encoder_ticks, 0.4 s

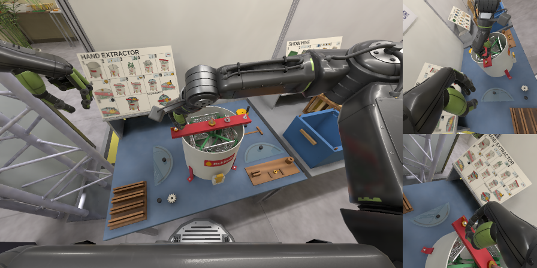R joints 107 17 -96 111 72 -63 61, 418 77 1052, 1 -1 -100, 76 65 0, 0, tips 16 44 119, 18 53 120, 7 44 71, -10 40 63, -21 39 57. L joints 111 80 -72 113 117 -87 -8, 359 299 1193, 0 0 -100, -64 77 1, 15, tips 15 -32 124, 23 -62 125, 6 -62 125, -10 -40 66, -22 -39 60. Torso joints 431. Base. Camera 99 2 1396, 64 0 -77, 0 -100 0
3262,2245,955,3312,2868,1331,2743,0,16,44,119,18,53,120,7,44,71,-10,40,63,-21,39,57,3312,2955,1231,3337,3381,1056,1959,15,15,-32,124,23,-62,125,6,-62,125,-10,-40,66,-22,-39,60,431,0,0,2048

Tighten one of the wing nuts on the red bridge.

3170,2269,1024,3173,3152,1422,2064,0,16,42,121,17,54,122,7,44,73,-10,41,65,-21,39,58,3311,2958,1231,3337,3382,1057,1956,15,15,-32,124,23,-62,125,6,-63,125,-10,-40,66,-21,-38,59,432,0,0,2048
